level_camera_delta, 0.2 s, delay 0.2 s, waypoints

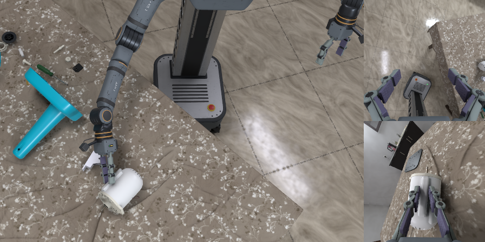R -103 1442 421, 16 43 -89, -62 75 25, 21. L 647 1123 785, 0 92 -39, -81 -23 -53, 106. Camera 1549, 10 90 42, 99 -11 0

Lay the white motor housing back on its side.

R490508486515502490496 L500500501500500500500
